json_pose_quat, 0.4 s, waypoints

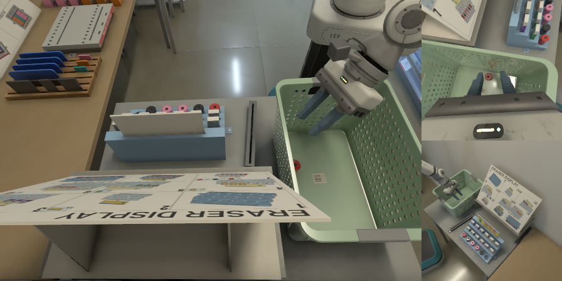R 601 -89 991, 38 -41 -83, -81 -59 -8, 37. Camera 931 -164 1427, -45 -22 -86, -32 94 -7
{"arm": {"position": [0.601, -0.089, 0.991], "rotation": [0.099, 0.846, -0.444, 0.277], "gripper": 0.037}}

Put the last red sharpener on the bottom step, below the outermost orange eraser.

{"arm": {"position": [0.632, -0.074, 0.866], "rotation": [0.129, 0.795, -0.568, 0.171]}}
